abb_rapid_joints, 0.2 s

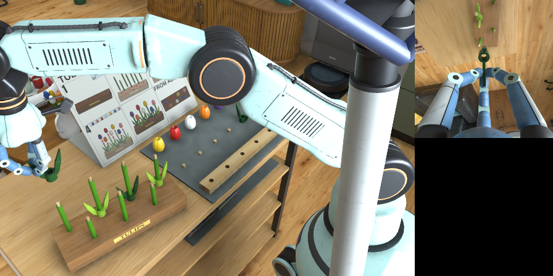R joints -45 41 42 -6 86 -92, 458 445 304, 3 6 -100, -72 70 2, 3, tips 0 -10 147, 9 5 147, -7 4 146. Torso joints 216. Base. Camera -118 590 833, 48 -55 -68, -76 -65 0
MoveAbsJ [-44.6,40.9,42.2,-5.6,86.3,-91.8], vmax, fine, tool0;
g_MoveTo 2.7;
Set_thumb [0.0,-9.7,147.2];
Set_index [8.6,5.5,147.5];
Set_middle [-7.0,4.3,146.3];
Set_torso [215.8];
Set_base [0.0,0.0,0.0];

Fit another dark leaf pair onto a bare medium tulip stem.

MoveAbsJ [-44.8,42.4,45.7,-5.5,81.2,-91.8], vmax, fine, tool0;
g_MoveTo 0.0;
Set_thumb [0.0,-3.3,144.3];
Set_index [2.0,-2.1,143.2];
Set_middle [-3.8,2.3,144.4];
Set_base [-0.1,-0.2,0.0];
